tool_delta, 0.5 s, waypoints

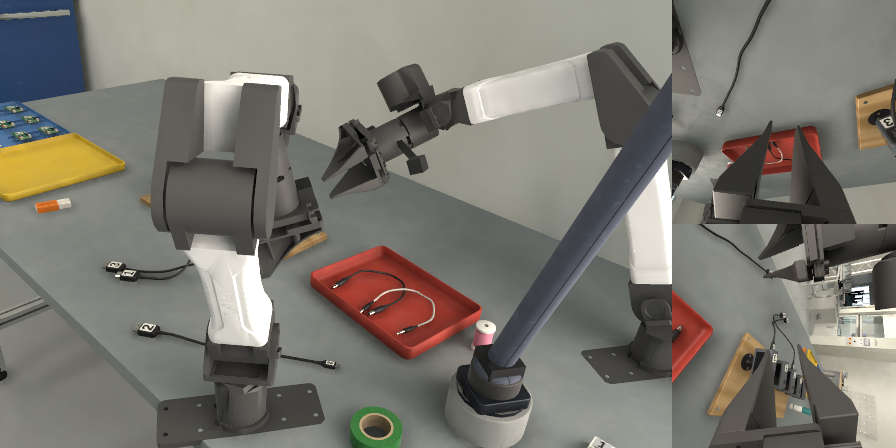R 22 388 830, -86 43 -28, -41 -90 -13, 30. L -71 461 705, 24 96 11, -22 -6 97, 27. Camera 563, 3 48 88, 100 -7 0

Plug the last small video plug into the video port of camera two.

R500500500500500500500 L445397567510498546500
